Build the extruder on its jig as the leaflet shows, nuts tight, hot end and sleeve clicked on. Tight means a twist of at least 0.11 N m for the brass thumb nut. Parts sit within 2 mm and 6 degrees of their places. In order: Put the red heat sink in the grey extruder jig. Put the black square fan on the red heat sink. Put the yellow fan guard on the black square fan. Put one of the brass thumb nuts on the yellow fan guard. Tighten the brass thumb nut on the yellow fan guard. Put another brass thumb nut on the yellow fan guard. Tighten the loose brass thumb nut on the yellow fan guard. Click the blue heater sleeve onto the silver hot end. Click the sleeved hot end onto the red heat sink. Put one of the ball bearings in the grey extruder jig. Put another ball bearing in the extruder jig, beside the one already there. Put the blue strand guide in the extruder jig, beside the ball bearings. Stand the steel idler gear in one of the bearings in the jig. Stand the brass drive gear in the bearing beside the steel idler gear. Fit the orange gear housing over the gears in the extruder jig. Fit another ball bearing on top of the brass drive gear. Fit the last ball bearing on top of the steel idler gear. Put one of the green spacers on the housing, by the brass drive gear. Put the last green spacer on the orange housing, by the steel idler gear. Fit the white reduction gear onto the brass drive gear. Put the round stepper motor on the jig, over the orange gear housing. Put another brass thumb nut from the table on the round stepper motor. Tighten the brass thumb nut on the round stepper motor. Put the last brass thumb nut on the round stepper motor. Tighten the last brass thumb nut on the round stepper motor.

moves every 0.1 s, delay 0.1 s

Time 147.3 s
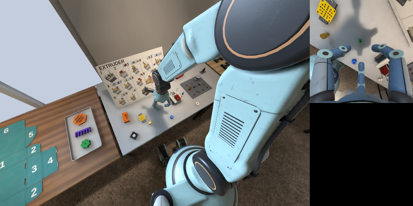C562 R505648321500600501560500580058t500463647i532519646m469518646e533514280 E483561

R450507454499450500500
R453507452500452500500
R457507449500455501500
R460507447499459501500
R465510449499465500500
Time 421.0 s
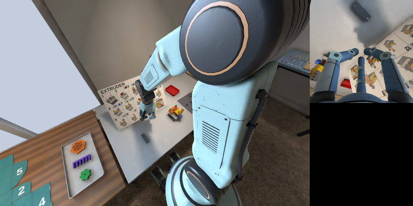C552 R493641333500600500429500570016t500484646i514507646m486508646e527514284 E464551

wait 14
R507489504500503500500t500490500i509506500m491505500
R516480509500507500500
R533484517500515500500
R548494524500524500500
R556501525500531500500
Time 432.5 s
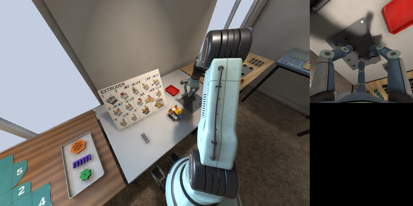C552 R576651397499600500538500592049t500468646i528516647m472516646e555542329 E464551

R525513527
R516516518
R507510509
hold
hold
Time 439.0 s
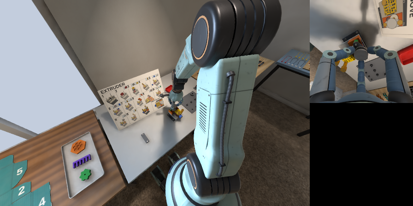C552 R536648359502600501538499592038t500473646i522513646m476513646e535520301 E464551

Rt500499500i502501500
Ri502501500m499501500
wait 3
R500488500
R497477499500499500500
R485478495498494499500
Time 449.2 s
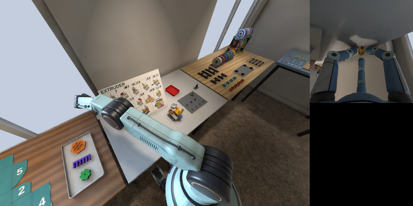C552 R408668383521577561430468564025t500480647i518510646m483510647e466590305 E464551

Rt500505498i493496497m507496497
R500501499t500505498i493496497m506496497
Rt500501500i499499500m502499500
Rt500499501i501500501m500500501
Rt500499500i501500500
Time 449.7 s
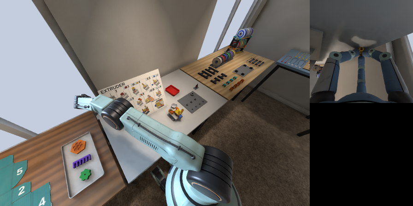C552 R407669382521577561430468564009t500486645i510506644m490506644e466590304 E464551

Rt500501500i500499500m501499500
R500501500
hold
hold
R500501498
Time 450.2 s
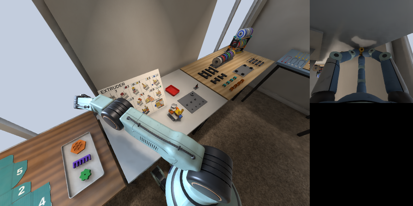C552 R407669382521577561430468564009t500486645i510506644m490506644e466590304 E464551

R501501495
R501501493
R501502492
R501501492
R502501492
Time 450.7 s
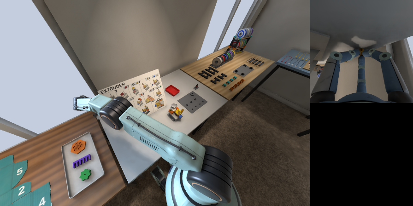C552 R408669379521576561430467564009t500487645i510506644m490506645e466586303 E464551

R502501493
R501500495t500503499i497498499m503498499
R500500497t500501500i500499500m501500500
Rt500500501i501499501m499500501
Ri501499501m499501501
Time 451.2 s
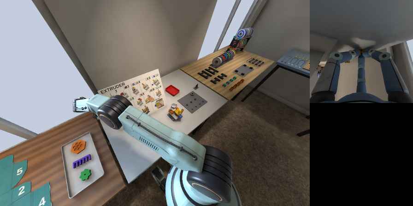C552 R408669376521577561430468564007t500487646i509507645m491505644e466584302 E464551

hold
Rt500501500i500499500
Rt500498500i503500501m497501501
R500499500t500493501i508503502m492504502
Rt500489501i511505502m489506502
R500498500m490506501
R500498500t500494501
R500498500t500496500
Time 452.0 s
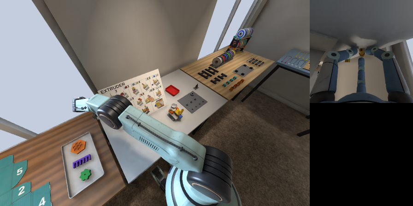C552 R408668376521577561430468564028t500478646i519511647m481511646e466583302 E464551

R500498501t500498500
R500498501
R500499500t500501500
hold
hold
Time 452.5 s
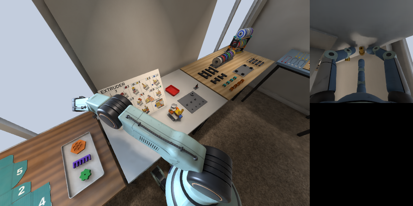C552 R408668376521577561430468564032t500476646i520512647m479512646e466583302 E464551

hold
R501500504501499499500
R502500509502498499500
R503501511503498499500
R503501510504499499500
R503500509504499499500
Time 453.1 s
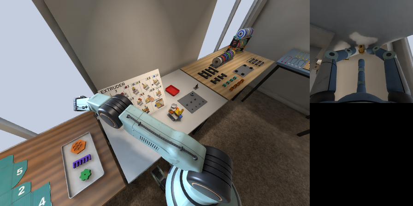C552 R409668380520574564429467562032t500476646i520512647m479512646e466584303 E464551

R502500509503499499500
R501500506501499500500
hold
hold
Rt500503500i498499500m503498500
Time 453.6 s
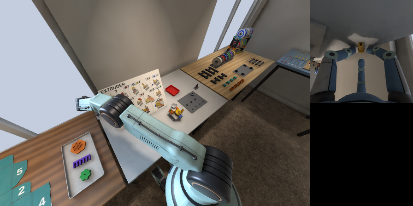C552 R410668383520572566428465560032t500476646i520512647m479512646e467585304 E464551

Rt500503499i495497498m504498499
Rt500502500i498499500m502499500
Rt500502500i496498499m503499499
Rt500499501i501501501m499501501
Rt500502499i497498499m504498499
Rt500500501i502501501m499500501
hold
Rt500499501
hold
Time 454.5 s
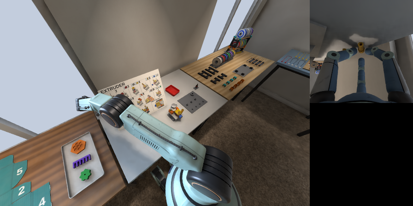C552 R410668383520572566428465560025t500479647i517510647m482510647e467585304 E464551

hold
R500501500
R500503500
R500505500
R500505500
R500500500t500499500
hold
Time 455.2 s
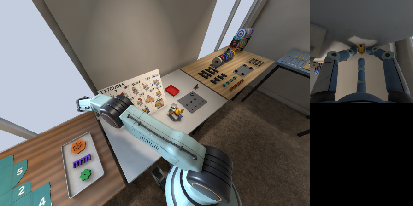C552 R410669383520572566428465560025t500480646i518511647m482511647e466585304 E464551

hold
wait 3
Rt500501500i498498499m502499499
R500501500t500504498i493496497m506496497
Rt500508497i490494495m510494495
Rt500508497i490494495m510494495
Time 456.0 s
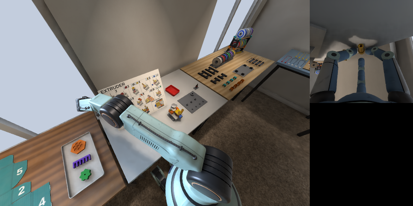C552 R410669383520572566428465560019t500482646i514508645m485508645e467585304 E464551

Rm507496497
Rt500506498i494494497
Ri495493497
Rt500507497
Ri496492497m501499500
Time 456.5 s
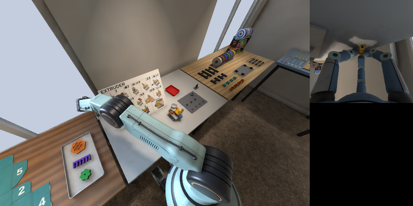C552 R410669383520572566428465560010t500484645i511509644m493504641e467585304 E464551

hold
hold
R500498500
R500496499
R500494497
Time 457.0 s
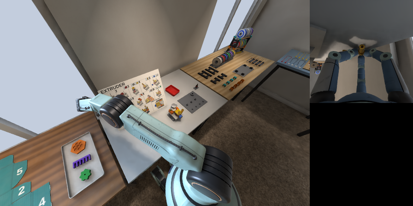C552 R410668383520572566428465560009t500484645i511508645m493503642e467585304 E464551

R499493495i496491497m502500499
R499493490
R499494486
R499496490
Ri495491496m500499500
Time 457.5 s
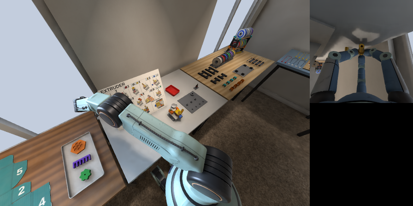C552 R410665378520572567428465559009t500484645i512508645m494504641e467580302 E464551

hold
hold
R502496488499499498500
R503494474498499497500
R505493464497499497500
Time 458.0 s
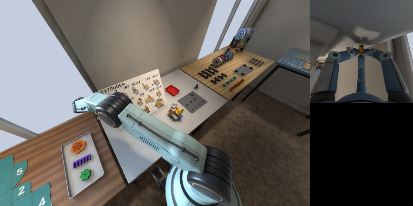C552 R410664375521572566426467559009t500484645i512508645m494503642e467576299 E464551

R507496459496498496500
R509498458496499497500
R511501456497500498500
R512502457498500499500
R513502458498500500500
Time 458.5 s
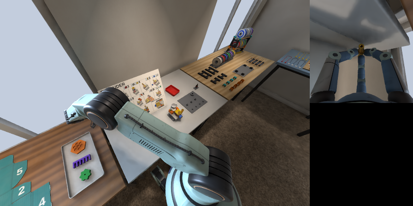C552 R414663355522575563424473559009t500484645i512508645m494503642e467565293 E464551

R514501458
R515500458499500501500
R515500458499499501500
R517500458499499501500
R519500460499500501500
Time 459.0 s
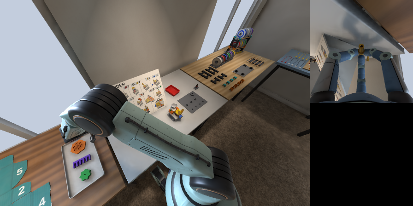C552 R423663330520576562423473558009t500484645i512508645m494503642e471552281 E464551

R522500463498501502500
R528501469499503502500
R535501475500505501500
R538501480500506501500
R540500483501508501500
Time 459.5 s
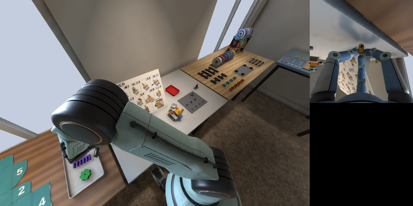C552 R438663312520577561427470561009t500484645i512508645m494503642e476542275 E464551

R541501485501508501500
R541503486501508501500
R539506487500507501500
R536508487500506500500
R529507490500504500500
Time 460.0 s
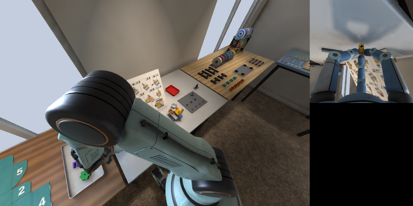C552 R460665304526576559436467570009t500484645i512508645m494503642e479538273 E464551

R521505493499503500500
R511503496
hold
hold
hold
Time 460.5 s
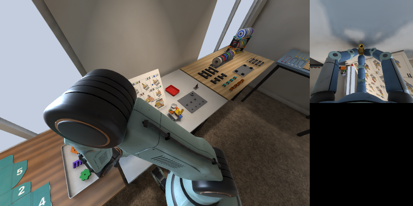C552 R467667301528577558439468572009t500484645i512508645m494503642e480537272 E464551

R500501500t500508497i496490496
R500503500
R500504500
R500505500
R500506500
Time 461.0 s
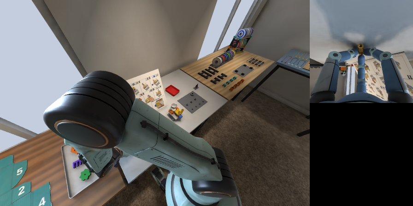C552 R467668301528577558439468572009t500484646i513507645m494503641e479538272 E464551

R500500500
hold
hold
hold
hold
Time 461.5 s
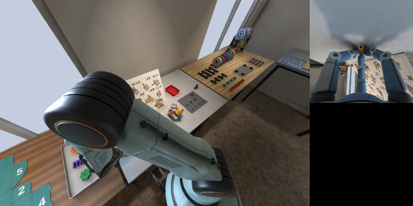C552 R468668301528577558439468572009t500484646i513507645m494503642e479538272 E464551

hold
Rt500506497i495493497
Rt500503499i498497499
R499500500t500499500i501500500m499500500
Rt500497500i503501500m497502500
R500500500t500495500i504502500m495503501
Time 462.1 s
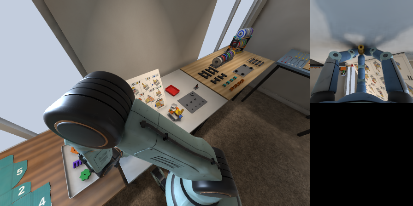C552 R467668301528577558439468572011t500483646i514508646m494503642e479538272 E464551

Rt500492500i507503500m490506503
Rt500491501i507503501m489506504
R500500500t500491501i504502500m491506503
Rt500492502i503502501m494504502
Rt500492502m496502501
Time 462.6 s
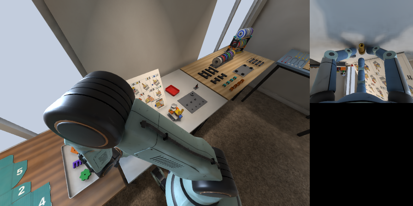C552 R467668301528577558439468572030t500477645i520512646m482511645e479538272 E464551

Rt500494502m497501501
R500500500t500498501i497498499m502499499
R500499500t500503499i493496497m507496497
R501498500t500506498i489494495m511494495
R501496500m508495497
Rt500497502i507504503m493504503
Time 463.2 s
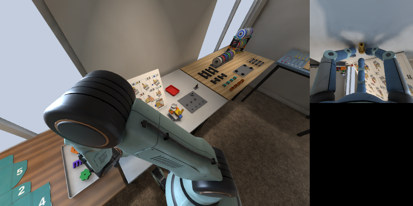C552 R468667301528577558439468572018t500479644i513508643m487508643e480537272 E464551

hold
Ri509505504
hold
hold
hold
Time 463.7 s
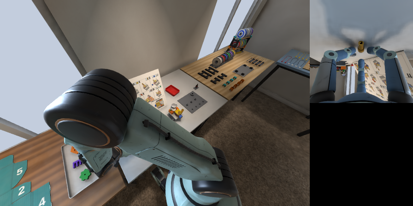C552 R467667301528577558439468572033t500475646i521513647m478512646e480537272 E464551

hold
hold
hold
hold
R500491500
